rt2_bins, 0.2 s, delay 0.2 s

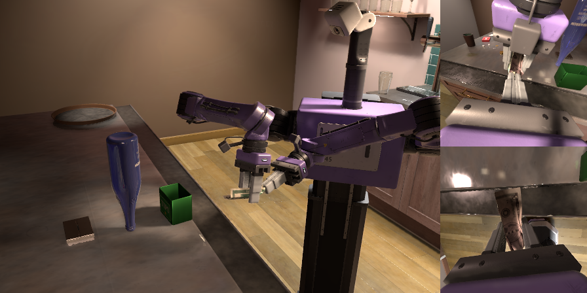R 443 -253 146, 28 -2 -96, -64 -75 -17, 34. L 391 -214 153, 81 -52 -27, -57 -81 -15, 2. Camera 1367 -70 663, -89 -25 -37, -28 96 0

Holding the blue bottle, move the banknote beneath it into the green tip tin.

0 128 128 128 128 128 128 183 128 128 128 128 128 128 245
